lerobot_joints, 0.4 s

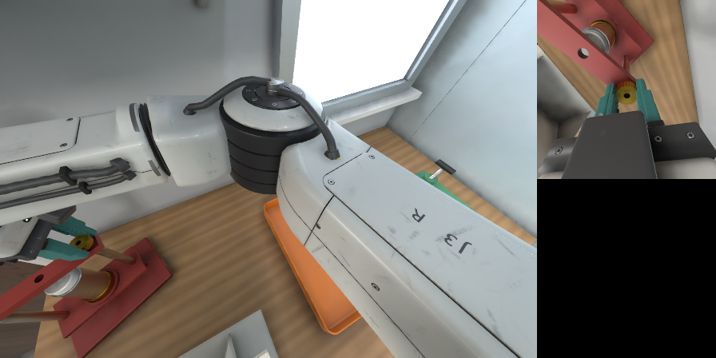R joints -22 86 -84 90 86 -96 15, 640 513 225, 0 0 -100, 100 10 0, 28. Torso joints 489. Base. Head -6 54. Camera 515 188 550, 58 -6 -81, -10 -99 0
{"j1.pos": -21.5, "j2.pos": 86.4, "j3.pos": -84.5, "j4.pos": 89.6, "j5.pos": 86.5, "j6.pos": -95.6, "j7.pos": 15.1, "grip.pos": 30, "t1.pos": 489.2, "forward.pos": 0.0, "left.pos": 0.0, "turn_left.pos": 0.0, "pan.pos": -5.8, "tilt.pos": 54.4}

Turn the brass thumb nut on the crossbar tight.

{"j1.pos": -21.5, "j2.pos": 86.1, "j3.pos": -83.9, "j4.pos": 89.6, "j5.pos": 86.0, "j6.pos": -96.0, "j7.pos": 67.2, "grip.pos": 20, "t1.pos": 488.5, "forward.pos": 0.2, "left.pos": -0.1, "turn_left.pos": 0.0, "pan.pos": -5.8, "tilt.pos": 54.4}
